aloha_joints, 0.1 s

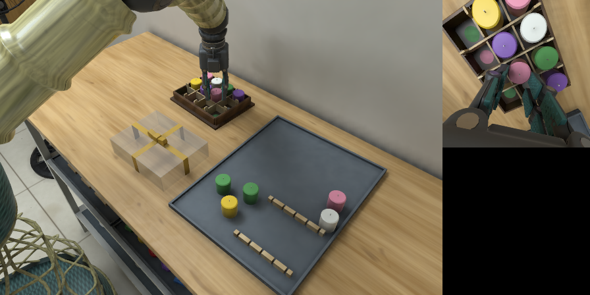R joints 126 15 39 93 -49 -56 -5, 790 -43 69, 0 0 -100, 80 -60 0, 36. Torso joints 539. Base. Camera 307 -778 675, 40 60 -69, 81 -58 -3
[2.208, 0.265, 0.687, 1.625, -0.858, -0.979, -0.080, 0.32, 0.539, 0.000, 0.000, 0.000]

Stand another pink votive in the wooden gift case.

[2.202, 0.263, 0.681, 1.626, -0.861, -0.967, -0.078, 0.00, 0.539, 0.000, 0.000, 0.000]
